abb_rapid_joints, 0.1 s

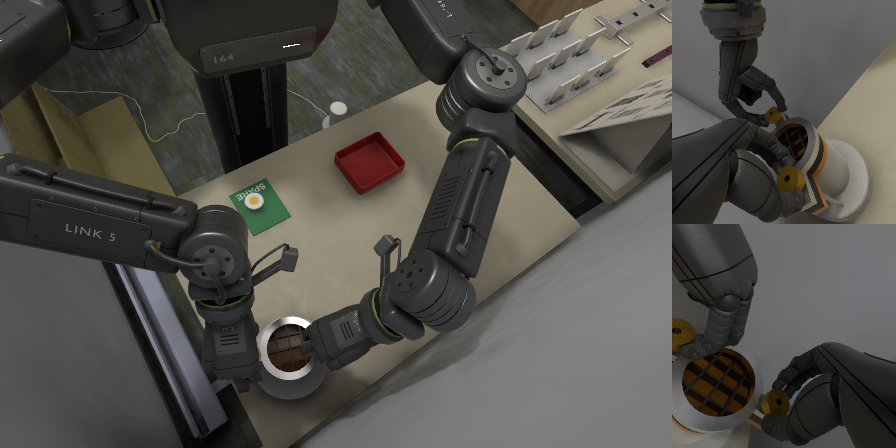R joints 107 39 -118 106 59 -67 91, 570 -164 171, 0 0 -100, 97 -24 0, 23, tips 13 21 105, 20 57 105, 5 57 105, -8 34 56, -18 32 50. L joints 86 11 -87 57 114 -63 -51, 586 -54 171, -1 -1 -100, 1 100 -1, 22, tips 13 -22 104, 20 -56 105, 5 -56 105, -8 -34 55, -18 -33 50. Torso joints 718. Base. Camera 640 -125 722, -35 24 -90, 38 92 10
T_ROB_R: MoveAbsJ [107.4,39.1,-117.6,106.4,59.3,-66.9,91.4], vmax, fine, tool0;
T_ROB_R: g_MoveTo 23.4;
T_ROB_R: Set_thumb [13.1,20.8,104.7];
T_ROB_R: Set_index [20.1,56.6,105.3];
T_ROB_R: Set_middle [5.5,57.1,105.1];
T_ROB_R: Set_ring [-8.0,33.9,55.6];
T_ROB_R: Set_little [-17.6,32.5,49.8];
T_ROB_L: MoveAbsJ [85.5,10.6,-87.4,57.5,113.5,-63.2,-50.6], vmax, fine, tool0;
T_ROB_L: g_MoveTo 22.0;
T_ROB_L: Set_thumb [12.7,-21.6,104.2];
T_ROB_L: Set_index [19.6,-56.0,105.2];
T_ROB_L: Set_middle [5.3,-56.5,105.4];
T_ROB_L: Set_ring [-8.3,-33.9,55.1];
T_ROB_L: Set_little [-17.9,-32.7,49.8];
Set_torso [717.7];
Set_base [0.0,0.0,0.0];

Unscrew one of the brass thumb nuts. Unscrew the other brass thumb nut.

T_ROB_R: MoveAbsJ [108.4,42.8,-118.8,107.1,60.4,-56.5,76.6], vmax, fine, tool0;
T_ROB_R: g_MoveTo 4.7;
T_ROB_R: Set_thumb [14.1,38.8,98.7];
T_ROB_R: Set_index [19.1,48.5,102.3];
T_ROB_R: Set_middle [4.4,50.1,102.1];
T_ROB_R: Set_ring [-8.0,33.9,52.7];
T_ROB_R: Set_little [-17.6,32.3,48.1];
T_ROB_L: MoveAbsJ [89.2,14.7,-94.2,68.1,107.7,-51.9,-29.1], vmax, fine, tool0;
T_ROB_L: g_MoveTo 17.2;
T_ROB_L: Set_thumb [13.7,-27.6,103.2];
T_ROB_L: Set_index [19.6,-54.0,105.1];
T_ROB_L: Set_middle [5.4,-53.5,104.4];
T_ROB_L: Set_ring [-8.3,-33.9,54.1];
T_ROB_L: Set_little [-18.1,-33.2,49.1];
